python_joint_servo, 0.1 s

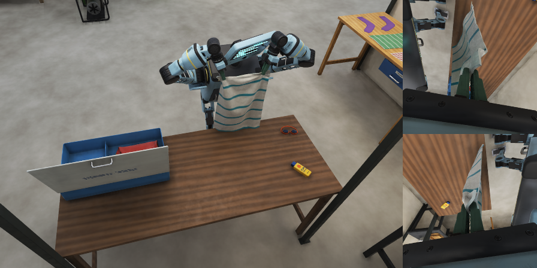R joints 160 42 -71 102 -45 104 -10, 336 -153 526, 11 31 -94, -99 3 -11, 4. L joints 157 33 -69 99 -48 103 -5, 340 96 527, 10 -30 -95, 99 2 10, 5. Torso joints 399. Base. Camera 1544 -614 1488, -63 18 -75, 24 97 3
right.servo_j([2.789, 0.740, -1.243, 1.784, -0.783, 1.820, -0.176])
right.gripper.move(0.004)
left.servo_j([2.749, 0.575, -1.198, 1.726, -0.834, 1.795, -0.086])
left.gripper.move(0.005)
torso.move(0.399)
base.move(0.000, 0.000, 0.000)

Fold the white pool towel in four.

right.servo_j([2.778, 0.750, -1.280, 1.792, -0.816, 1.793, -0.215])
right.gripper.move(0.000)
left.servo_j([2.733, 0.590, -1.228, 1.738, -0.864, 1.766, -0.121])
left.gripper.move(0.003)
